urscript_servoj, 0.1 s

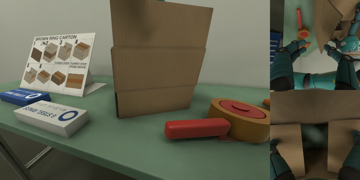R joints 118 57 -85 98 -86 78 -28, 547 -105 177, 27 3 -96, 8 -100 -1, 126, tips 0 -101 126, 12 97 132, -12 108 124. L joints 108 47 -46 122 -88 80 104, 367 -65 298, 24 -55 -80, 97 9 23, 49, tips 0 34 146, 12 -32 147, -12 -32 146. Torso joints 446. Base. Head -8 22. Camera 196 -12 175, 92 -13 -37, -14 -99 0
servoj([2.0592, 0.9868, -1.4815, 1.7035, -1.4967, 1.3688, -0.4802]) # right
rq_move(0) # right
set_thumb([0.000, -0.101, 0.126]) # right
set_index([0.012, 0.097, 0.132]) # right
set_middle([-0.012, 0.108, 0.124]) # right
servoj([1.8917, 0.8186, -0.8044, 2.1279, -1.5325, 1.3961, 1.8188]) # left
rq_move(157) # left
set_thumb([0.000, 0.034, 0.146]) # left
set_index([0.012, -0.032, 0.147]) # left
set_middle([-0.012, -0.032, 0.146]) # left
set_torso([0.446])
set_base([0.000, 0.000, 0.0000])
set_head([-0.1386, 0.3842])

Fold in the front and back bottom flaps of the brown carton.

servoj([2.0511, 0.9872, -1.4899, 1.7040, -1.5048, 1.3645, -0.4842]) # right
set_thumb([0.000, -0.086, 0.137]) # right
set_index([0.012, 0.085, 0.140]) # right
set_middle([-0.012, 0.087, 0.139]) # right
servoj([1.8726, 0.7493, -0.8787, 2.1940, -1.6586, 1.3627, 1.9241]) # left
rq_move(154) # left
set_thumb([0.000, 0.034, 0.145]) # left
set_index([0.012, -0.033, 0.146]) # left
set_middle([-0.012, -0.033, 0.146]) # left
set_base([0.000, 0.000, -0.0001])
